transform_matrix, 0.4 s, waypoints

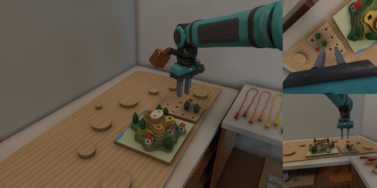R 754 -173 65, 0 0 -100, -4 100 0, 30. Camera 184 407 503, 73 -49 -49, -56 -83 -1
matrix: -0.999 -0.045 -0.003 0.754 -0.045 0.999 0.003 -0.173 0.003 0.003 -1.000 0.065; gripper: 0.030

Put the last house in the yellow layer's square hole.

matrix: -0.899 -0.438 -0.001 0.763 -0.438 0.899 -0.002 -0.232 0.002 -0.002 -1.000 0.037
